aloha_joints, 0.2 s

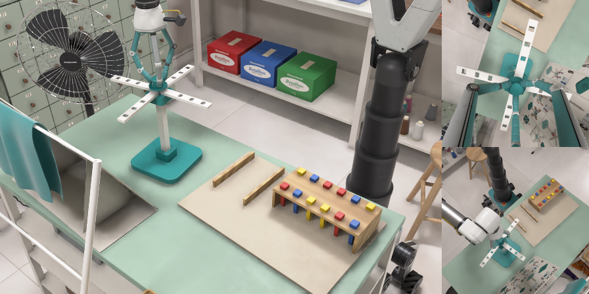R joints 102 50 -104 68 -80 89 -165, 617 -346 282, -1 2 -100, 100 3 -1, 25, tips 0 -16 199, 16 10 199, -17 11 199. Torso joints 517. Base. Camera 1234 598 907, -52 -60 -61, -74 67 -2
[1.788, 0.881, -1.812, 1.187, -1.402, 1.559, -2.887, 0.14, 0.000, -0.016, 0.199, 0.016, 0.010, 0.199, -0.017, 0.011, 0.199, 0.517, 0.000, 0.000, 0.000]

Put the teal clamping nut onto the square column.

[1.792, 0.880, -1.823, 1.198, -1.414, 1.544, -2.579, 0.06, 0.000, -0.003, 0.194, -0.003, -0.001, 0.192, 0.001, 0.000, 0.192, 0.517, 0.000, 0.000, 0.000]
